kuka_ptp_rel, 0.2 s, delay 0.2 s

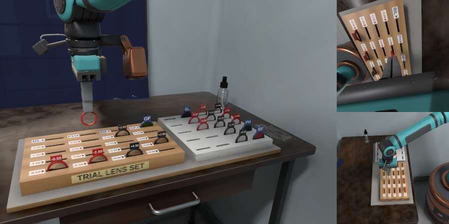R joints -23 7 101 0 73 112, 663 252 129, 0 0 -100, 100 1 0, 2. Camera 68 317 338, 85 -39 -35, -40 -92 4

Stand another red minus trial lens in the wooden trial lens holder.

PTP_REL {A1 0.01, A2 0.47, A3 1.47, A4 0.00, A5 -1.95, A6 -0.02}
GRIP(0.1)
